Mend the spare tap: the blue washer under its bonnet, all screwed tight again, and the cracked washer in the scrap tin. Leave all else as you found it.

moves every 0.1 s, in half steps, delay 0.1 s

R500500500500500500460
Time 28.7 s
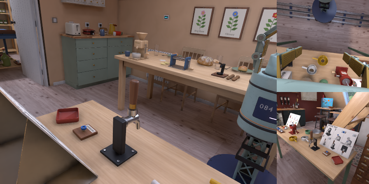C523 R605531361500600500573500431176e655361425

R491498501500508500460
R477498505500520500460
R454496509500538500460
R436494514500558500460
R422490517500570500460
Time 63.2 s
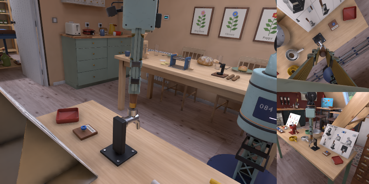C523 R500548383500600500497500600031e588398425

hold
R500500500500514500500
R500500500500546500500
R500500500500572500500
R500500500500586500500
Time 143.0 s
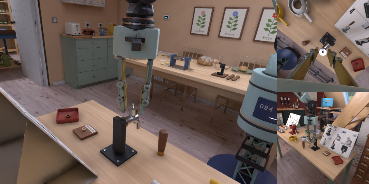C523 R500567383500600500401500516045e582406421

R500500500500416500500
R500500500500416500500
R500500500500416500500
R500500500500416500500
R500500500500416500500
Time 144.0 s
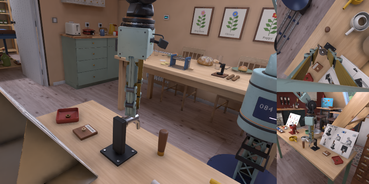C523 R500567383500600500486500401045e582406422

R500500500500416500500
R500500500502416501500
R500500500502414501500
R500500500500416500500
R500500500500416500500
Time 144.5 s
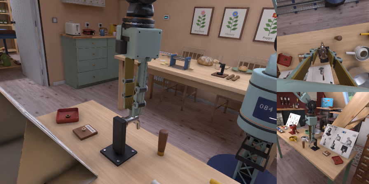C523 R500567383500600500558500419045e582406422

R500500500500416500500
R501500498500416500500
R500500500500416500500
R500500500500416500500
R500500500500416500500
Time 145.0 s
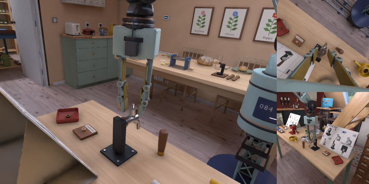C523 R500567383500600500598500481045e582406422

R499500502500416500500
R500500500500416500500
R500500500500416500500
R500500500500416500500
R500500500500416500500
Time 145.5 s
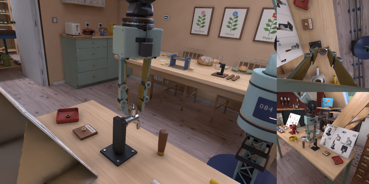C523 R500567383500600500584500554045e581406422

R500500500500416500500
R500500500500438500500
R500500500500470500500
hold
R500500500500500500460
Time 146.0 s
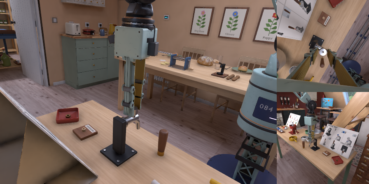C523 R500567383500600500540500592045e581406422

R500500500500502500460
R500500500500502500460
R500500500500500500461
hold
hold
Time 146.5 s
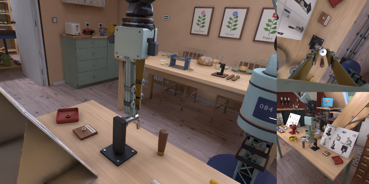C523 R500567383500600500540500592033e581406422

hold
R500500500500522500500
R500502500500556500500
R500502500500580500500
R500502500500586500500
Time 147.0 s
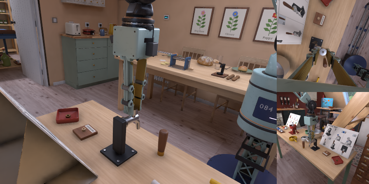C523 R500567383500600500562500579033e581406422

R500502500500586500500
R500502500500586500500
R500502500500586500500
R500502500500588500500
R500502500500588500500
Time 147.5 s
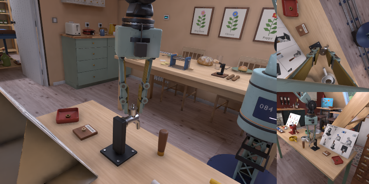C523 R500567383500600500598500521033e581406422

R500500500500586500500
R500500500500586500500
R500500500500586500500
R500502500500586500500
R500502500500586500500
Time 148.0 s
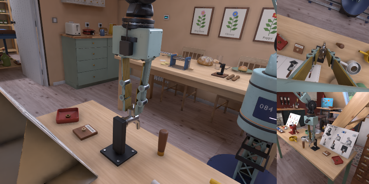C523 R500567383500600500579500439033e581406422

R500502500500588500500
R500502500500588500500
R500502500500586500500
R500502500500586500500
R500502500500586500500
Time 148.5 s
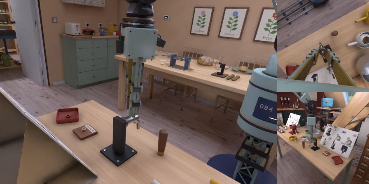C523 R500567383500600500513500401033e582406422

R500502500500588500500
R500502500500588500500
R500502500500586500500
R500502500500586500500
R500502500500586500500
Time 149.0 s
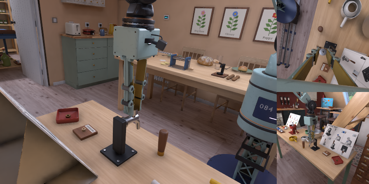C523 R500567383500600500439500421033e582406421

R500502500500586500500
R500502500500586500500
R500502500500588500500
R500502500500588500500
R500502500500586500500
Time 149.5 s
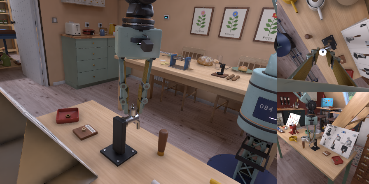C523 R500567383500600500401500487033e581406421

R500502500500586500500
R500502500500586500500
R500502500500572500500
R500502500500538500500
R500502500500512500500
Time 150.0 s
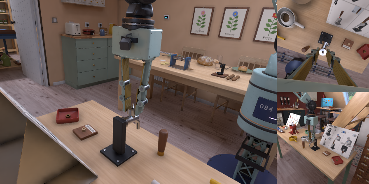C523 R500567383500600500416500554033e581406421

hold
hold
R500502500500498500512
hold
hold
hold
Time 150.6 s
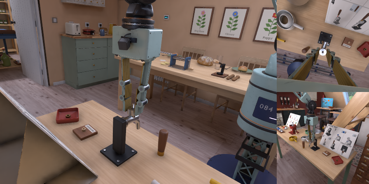C523 R500567383500600500417500555038e581406421

hold
hold
R498498499500484500500
R500498500500454500500
R500500500500428500500
R500500500500416500500
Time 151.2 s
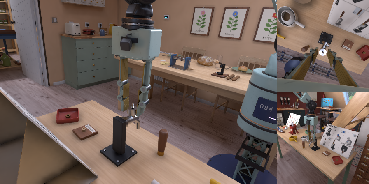C523 R500567383500600500410500543045e581406421

R500500500500414500500
R500500500500416500500
R500500500500416500500
R500500500500416500500
R500500500500416500500
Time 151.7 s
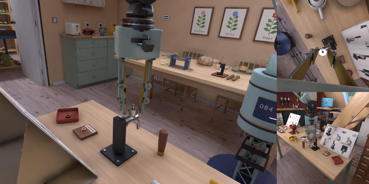C523 R500567383500600500405500469045e581406421

R500500500500416500500
R500500500500416500500
R500500500500416500500
R500500500500416500500
R500502500500416500500
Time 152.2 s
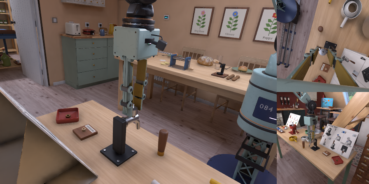C523 R500567383500600500453500412045e582406421

R500500500500416500500
R500500500500416500500
R500500500500416500500
R500500500500416500500
R500500500500416500500
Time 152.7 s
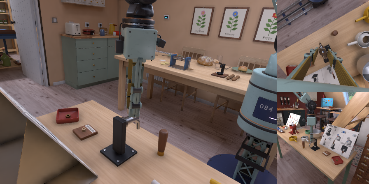C523 R500567383500600500527500404045e581406422

R500500500500418500500
R500500500500418500500
R500500500500416500500
R500500500500416500500
R500500500502416501500
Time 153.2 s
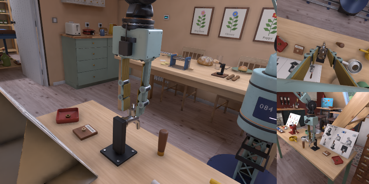C523 R500567383500600500581500442045e581406422

R500500500502416501500
R500500500500416500500
R500500500500416500500
R500500500500416500500
R500500500500416500500
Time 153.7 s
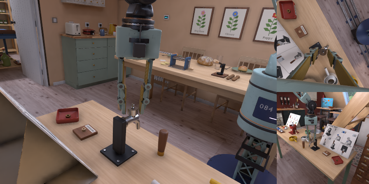C523 R500567383500600500598500521045e581406421

R499500502500416500500
R500500500500432500500
R501500498500464500500
hold
R500500500500500500500
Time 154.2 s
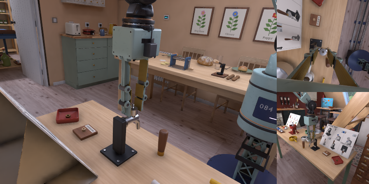C523 R500567383500600500567500574045e581406421

R499500502500500500460
R500500500500500500460
R500500500500500500460
R500500500500500500461
hold
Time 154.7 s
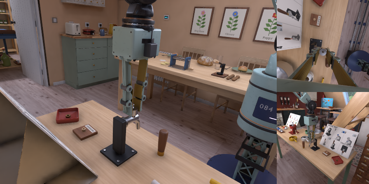C523 R500567383500600500567500575033e581406421

hold
R500500500500516500500
R500500500500550500500
R500500500500576500500
R500500500500586500500
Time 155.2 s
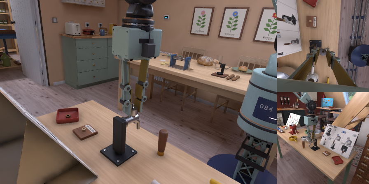C523 R500567383500600500582500557032e581406421

R500500500500586500500
R500500500500586500500
R500500500500586500500
R500500500500586500500
R500500500500588500500
